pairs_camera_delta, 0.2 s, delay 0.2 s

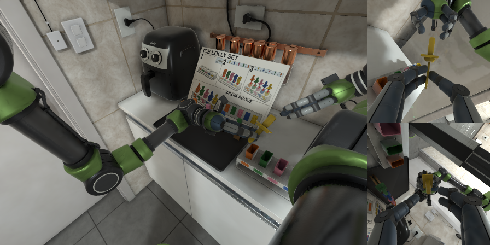R 287 -29 474, -87 41 28, -31 0 -95, 36, tips 0 -27 146, 12 26 146, -12 26 147. L 201 36 503, 90 33 -29, -30 0 -95, 0, tips 0 7 145, 12 -9 146, -12 -10 146. Base. Camera 1489, -9 -75 -66

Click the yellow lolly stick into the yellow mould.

R: position x=-14 y=+8 z=+4 rotation rx=-0.8 ry=+3.3 rz=+0.5 grip=-8 thumb thumb_x=+0 thumb_y=+4 thumb_z=+0 index index_x=+0 index_y=-5 index_z=+0 middle middle_x=+0 middle_y=-4 middle_z=+0 | L: position x=+0 y=+0 z=+0 rotation rx=+0.0 ry=+0.1 rz=-0.1 thumb thumb_x=+0 thumb_y=-10 thumb_z=-4 index index_x=+0 index_y=+9 index_z=-4 middle middle_x=+0 middle_y=+9 middle_z=-4 | base forward=+0 left=+0 turn_left=+0.0
